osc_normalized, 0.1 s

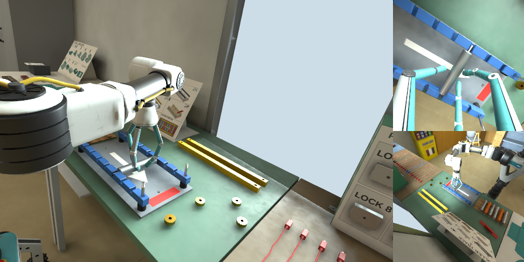R 504 -334 53, 1 1 -100, 18 -98 0, 41, tips 0 -42 199, 15 10 199, -18 10 199. Base. Camera 210 -890 453, 62 68 -38, 77 -62 16

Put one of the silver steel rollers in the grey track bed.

[-0.001, 0.000, 0.014, 0.000, 0.000, 0.000, 0.30, 0.000, 0.014, 0.007, -0.024, -0.014, 0.009, 0.033, -0.010, 0.005, 0.000, 0.000, 0.000]
